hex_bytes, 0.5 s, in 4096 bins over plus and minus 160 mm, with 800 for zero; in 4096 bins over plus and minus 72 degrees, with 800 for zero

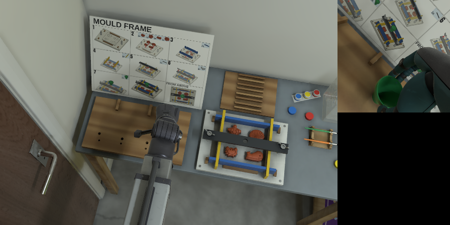R -28 1271 518, 0 100 0, 2 0 100, 48, tips 15 13 122, 24 77 123, 6 76 123, -9 32 78, -19 32 70. Base. Camera 1318, 0 92 40, 100 1 0

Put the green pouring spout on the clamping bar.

7FA7FE746800800800A9B80487E7DC7F97AD7E97F47AC7E78037F27CB8117F47AD800800800
